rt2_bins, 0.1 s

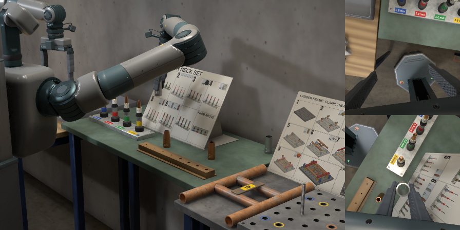R 565 -255 219, -2 23 -97, 100 9 0, 27. L 384 119 241, 0 0 -100, 0 -100 0, 128. Base. Camera -1234 -1517 757, 80 53 -29, 55 -83 -1

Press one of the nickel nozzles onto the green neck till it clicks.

0 129 147 130 128 128 134 254 128 128 128 128 128 128 0 128 128 128
